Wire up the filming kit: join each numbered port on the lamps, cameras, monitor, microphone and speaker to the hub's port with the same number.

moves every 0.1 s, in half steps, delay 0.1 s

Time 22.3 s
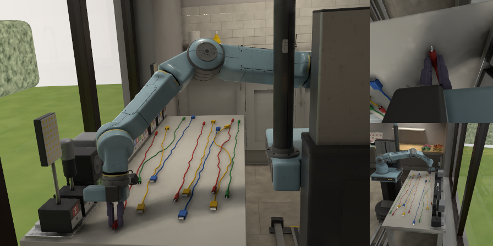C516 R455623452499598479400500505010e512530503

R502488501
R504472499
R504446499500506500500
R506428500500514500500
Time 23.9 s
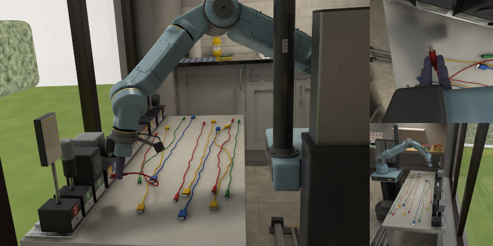C516 R455599477479598496484500599010e524498506

R510504631500544500500
R511502629501526498500
R509504627501512498500
R510504625500504500500
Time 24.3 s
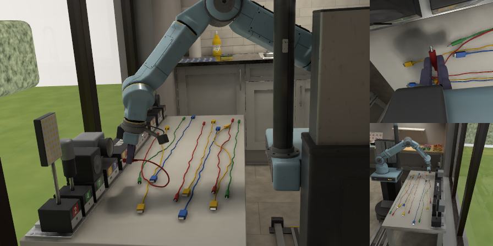C516 R457600505480598503513500599010e527495519

R512504625
R511504629
R512504625
R511504627
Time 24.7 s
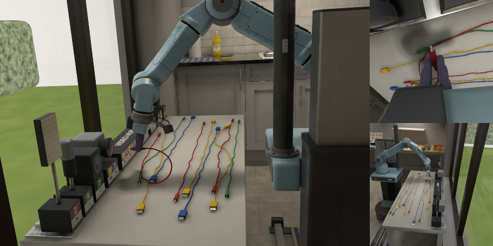C516 R460601533480598503514500599010e530495537

R513502628
R516504626
R516504626
R518504627
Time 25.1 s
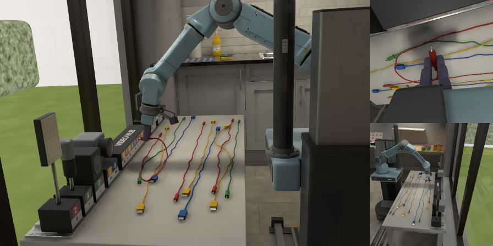C516 R463602561480598502514501599010e536499555

R518504625
R516504624502500501500
R516508624
R513514622
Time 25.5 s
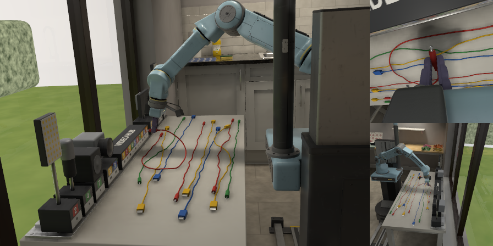C516 R467603589479598503514500599010e542507570

R508524608
R502532594
R496536569
R495536548
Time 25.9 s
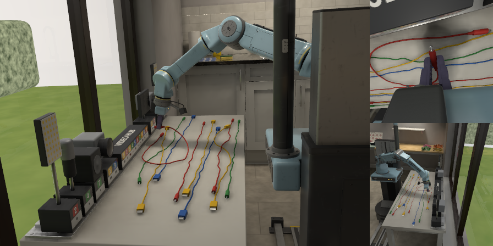C516 R468609613479598502514500599010e543521580

R490536528
R488532513
R491526504
R496514501
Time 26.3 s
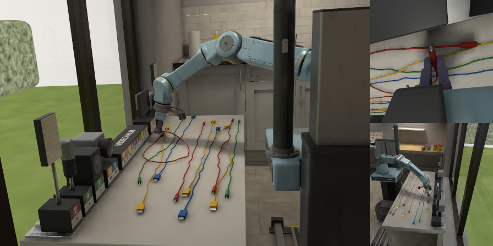C516 R466616617479598503514500599010e541530581

hold
hold
R500500500
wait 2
R496502499
R492502500
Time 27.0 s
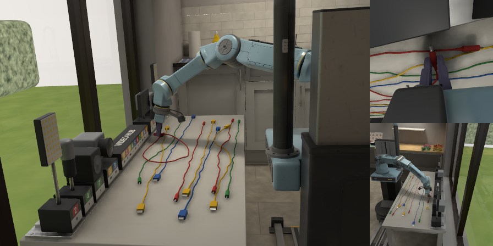C516 R466617617479598503514500599010e541531580

R485502500
R483502502
R481502501
R481500501
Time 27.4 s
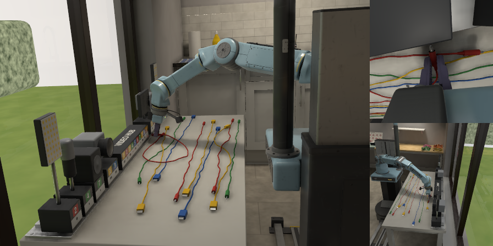C516 R462617617479598503514500599010e538536579

R483500502
R485498502
R483500502
R483500502
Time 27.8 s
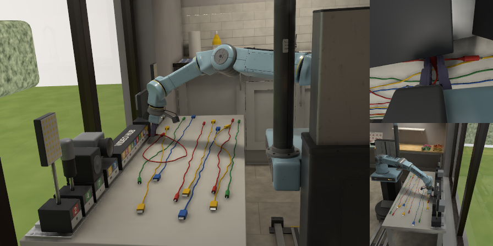C516 R460617617480598502514500599010e536540577

R483502502
R482502504
R491502502
R496500501
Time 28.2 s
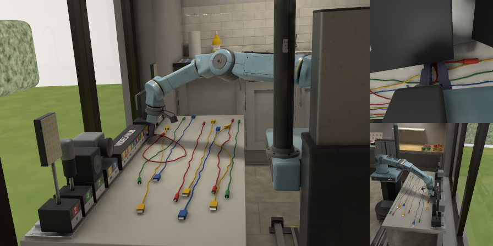C516 R458617618480598502514500599010e535543576

R500500500
R504500499
hold
R505500497
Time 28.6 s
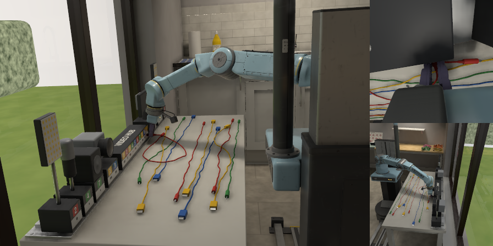C516 R458617618479598503514500599010e536540577

hold
hold
R504500499499500498510
R506500500499500498507
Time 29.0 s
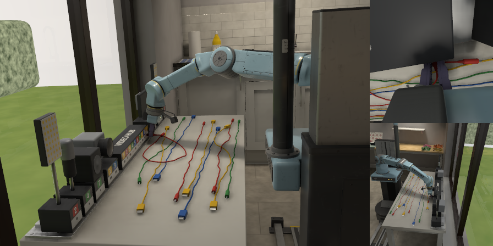C516 R458617617479598503514500599011e536541577

hold
hold
R500498500
R504488499
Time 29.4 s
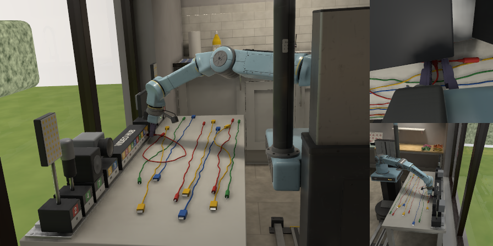C516 R459617617480598503514500599017e536540577

R511476497
R516464494500506500500
R518458486500512500500
R517462476498528501500
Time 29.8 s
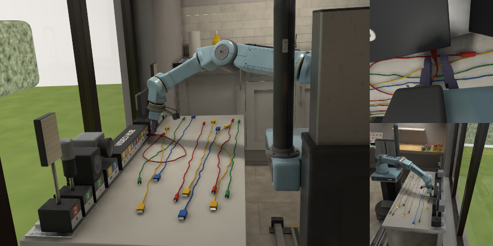C516 R462612616480598503517500599017e539529578

R517472467495546503507
R513488460493556502500
R510498455493560502500
R506504454495564503500
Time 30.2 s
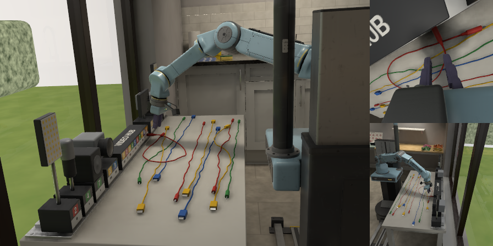C516 R465607609480598507550504586024e539516572

R502504455495564503500
R495502457495564505500
R491502456497564505500e474484450
R491502456497562505500
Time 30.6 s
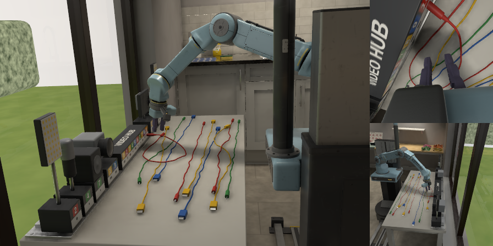C516 R465607598482597514588509547024e533510561

R491504458497562505500
R490502462498558506500
R491502464499552504500
R494502478499536504500
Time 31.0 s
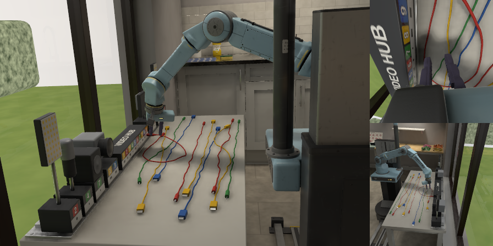C516 R463608590486597520599513509024e527509549

R492502490499520502500
hold
hold
hold
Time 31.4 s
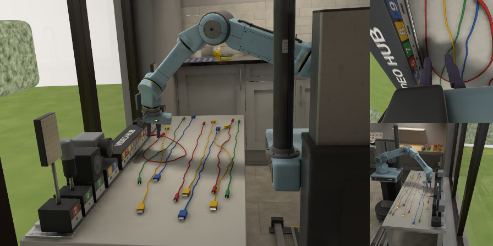C516 R462608588488597521599514496024e526510547

B502500500
B510500500
R500500500 B522500500
B533499500
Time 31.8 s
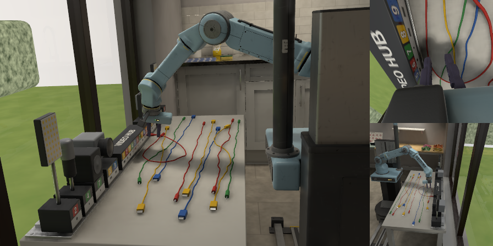C516 R462608592488597521599514496024e527510551

B543499500
B551500500
B557500500
B561500500
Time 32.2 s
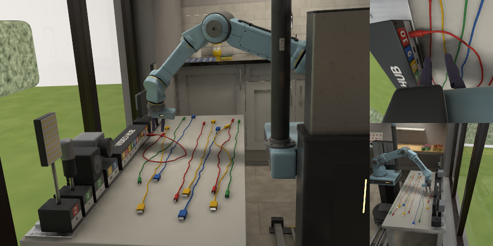C516 R466608617488597521599514496024e530510572

B563500500
B562500500
B559500500
B554499500
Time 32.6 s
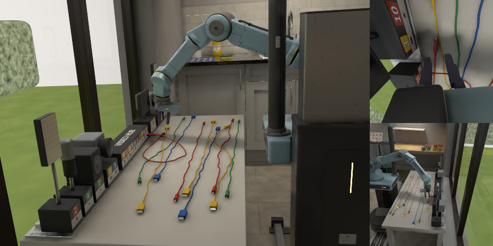C516 R469608641488597521599514496024e533510600

B549499500
B540500500
B531500500
B520500500
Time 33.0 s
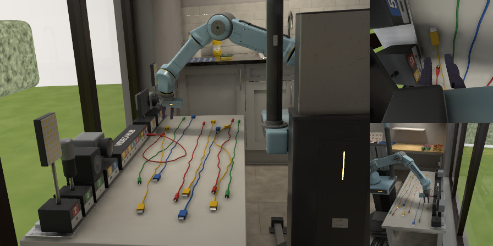C516 R472608660487597521599514496024e536510618

B509500500
hold
hold
hold
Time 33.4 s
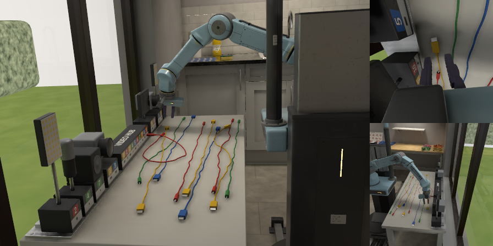C516 R472608661487597521599514496024e536510620

hold
R498518501
R493536502
R491554502500498500500
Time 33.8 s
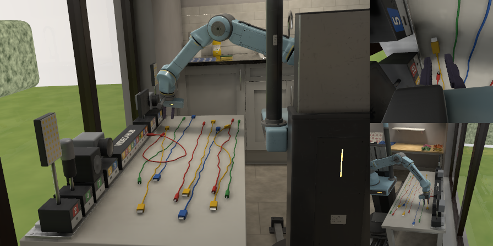C516 R472612662488597521599513496024e535513621

R489558501
R494546500
R496526501
R498510499
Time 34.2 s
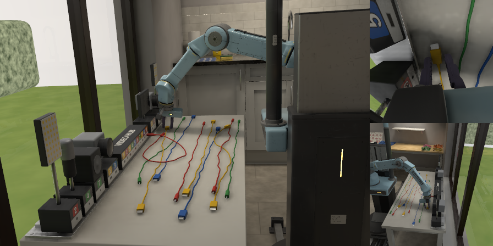C516 R470622662487597521599514497024e533521622

hold
hold
R500502500500500500475
hold
hold
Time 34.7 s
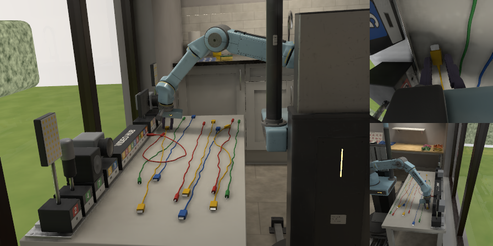C516 R470622662488597521599513497019e533521622

hold
hold
hold
hold
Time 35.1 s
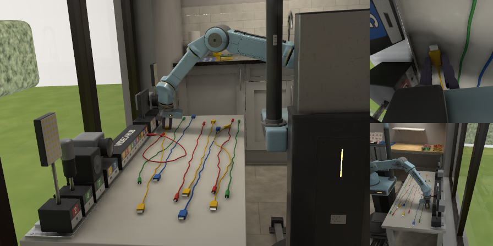C516 R470622662488597521599513497018e533521622

hold
hold
Re504500509
Re506500516
R500500500
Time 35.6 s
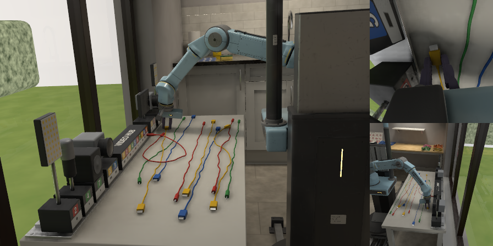C516 R470622662488597521599513497018e533521623

R502490501
R506476500
R508452500500494500500
R509434498500486500500
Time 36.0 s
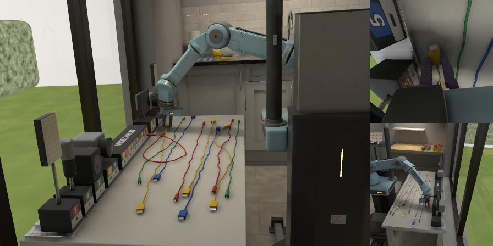C516 R471616662487597521599514499018e535516623

R507424498500468500500
R509426498501448498500
R509444496501436498500
R506460491501432498500
